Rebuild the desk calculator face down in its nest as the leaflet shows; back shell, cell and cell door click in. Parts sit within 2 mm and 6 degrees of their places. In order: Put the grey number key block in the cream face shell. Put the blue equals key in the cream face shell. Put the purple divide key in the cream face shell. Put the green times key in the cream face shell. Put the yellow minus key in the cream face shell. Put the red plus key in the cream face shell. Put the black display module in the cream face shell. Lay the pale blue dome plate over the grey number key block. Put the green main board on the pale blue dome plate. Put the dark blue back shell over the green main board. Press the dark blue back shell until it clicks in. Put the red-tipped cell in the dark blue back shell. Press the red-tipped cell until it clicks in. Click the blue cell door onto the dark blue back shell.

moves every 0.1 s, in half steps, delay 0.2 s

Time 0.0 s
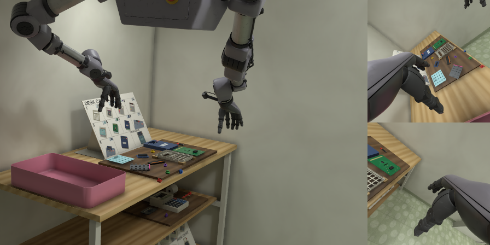C513 R551610727500600500548500587096t515488623i526605624m505606625r484606622l460602603e545525631 L427591708500600500452500413096t515512623i526395624m505394625r484394622l460398603e368507630

hold
Rm500498500
Rm500481499r501490501l500498501
Rm500456485r504458494l505476507
Rm500445462r505437467l511447495
Ri500499500m500460457r503450447l512440467
Rm500483470r501479458l507463454
Rr500498478l501491467
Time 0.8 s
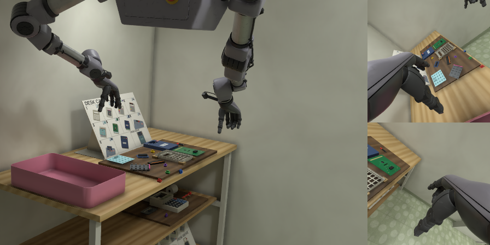C513 R551610727500600500548500587072t515488623i526604625m505545585r489540580l473539585e545525631 L427591708500600500452500413096t515512623i526395624m505394625r484394622l460398603e368507630

Ri500501500m500499494r500500492l499502485
Ri500499501m500500495r500500496l500501494
R518500502504502498500t500503501i499492501 L507498500501500498500
R543500504511502495500t500507501i499488501 L517494499502498494500
R580500506520504492500t500510501i499488500 L537486498502496487500
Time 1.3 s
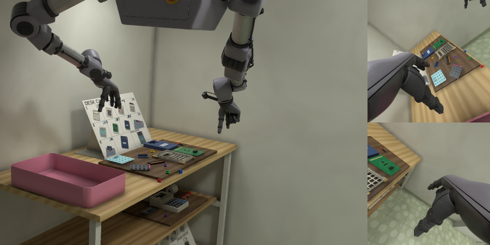C513 R553609727501600502549498587067t515489623i525599626m505543574r489540566l473537560e546525631 L428591708501600500452501412096t515512623i526395624m505394625r484394622l460398603e369508630

R609496506528506487500t500511500i499490495 L558476496504496479500
R628490503533506483500t500510498i499490491 L579464497507494471500
R629484497534504482500t500510493i499491487 L590456498508494467500
R625480490534502482500t500510489i499491489 L594446500507494464500
R618472485534500482500t500510486i499491493 L591440501509494465500
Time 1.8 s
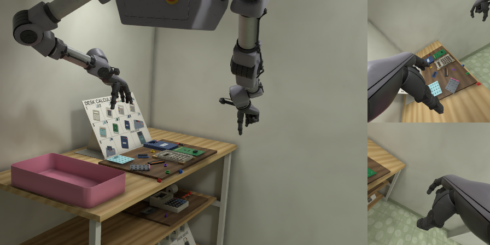C513 R580607729513596525551472582042t515506622i524581616m505543574r489540566l473537560e555531623 L445583708521598505457514411096t515512623i526395624m505394625r484394622l460398603e373517624

R596460490537496481500t500510490i499490497 L587432503510494463500
R563444499541490482500t500510495i500497499 L583430502509494465500
R522442507541488486500i500497500 L564436504508494469500
R499446509536488490500i500498500 L547450502506496477500
R482452509529488493500t500503500e482518481 L531462501507498483500
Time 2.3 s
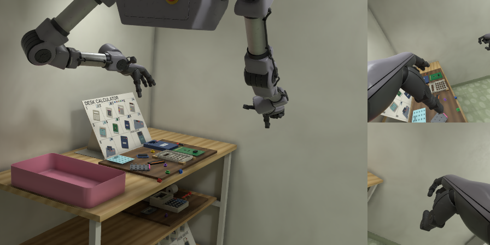C513 R601594730524578558539438568020t515522608i523571609m505543574r489540566l473537560e564537613 L469565709550585515470533411096t515512623i526395624m505394625r484394622l460398603e385530616

R476452511528488494500t500499500i500499500e484516484 L529464503506498484500
R474456507527486496500t500505499i499494498m500500499r500500498l500500498e493512486 L531462501506498484500
R474472485523484501500t500501500i500499500m500501500r500500499l500500499 L536450500506496480500
R468486462522482507500t501503499i500497499m500500499 L542436502508496474500
R485500440516482508500t500499500i500503501m500500501r500500501l500500501 L543430500508496474500
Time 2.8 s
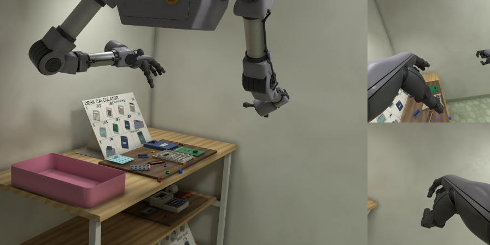C513 R595583731519562576529423556014t516525608i523566608m505543574r489540565l473537559e560541608 L477554709561576520477541412096t515512623i526395624m505394625r484394622l460398603e393537613

R527510420508484503500t500499501 L540426501509496472500
R562516404498488496500 L533436501508496477500
R572518392492490494500 L522454500507498483500
R565510392488490497500 L510476499504498491500
R564504389483490496500 L504488501
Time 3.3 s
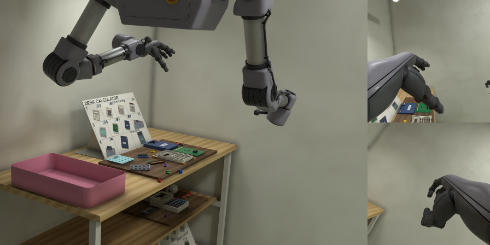C513 R602586710508560580523421557016t516525609i523568609m505543574r489540566l473537560e561549589 L486537710575561527490551414096t515512623i526395624m505394625r484394622l460398603e404544611

R558496392481494497500
R549488394477494499500
R533490390468490501500
R511502387457484503500
R496510384448486506500
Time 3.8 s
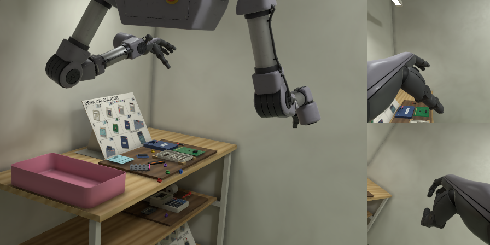C513 R616585680502575566515434574017t516524609i523568609m505543574r489540566l473537560e567551564 L487536710576559528491552415096t515512623i526395624m505394625r484394622l460398603e405544610

R497512382442492507500 L500500500
R498506398450496503500
R490498428467494499500
R476492443476486496500
R462486438476478493500
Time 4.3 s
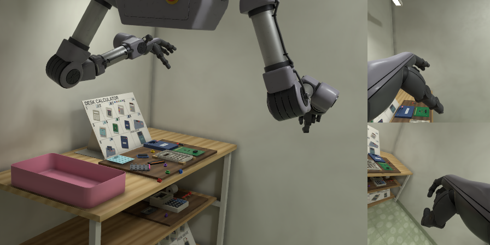C513 R614588652496595530510471595017t516524609i523568609m505543574r489540566l473537560e572547546 L487536710576559528491552415096t515512623i526395624m505394625r484394622l460398603e406544610

R456482425471474493500
R455482420471472493500
R460484430474474495500
R466486443479478496500
R477492463485486497500
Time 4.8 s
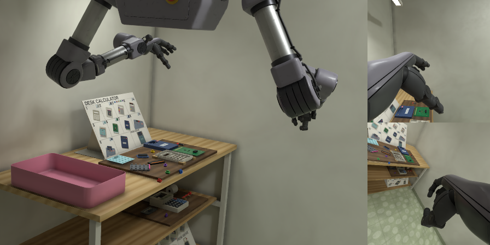C513 R604584632499600507488493599017t516524609i523568609m505543574r489540566l473537560e576540532 L487536710576559528491552415096t515512623i526395624m505394625r484394622l460398603e406544610

R489498483
hold
R500500500499498502500
hold
hold
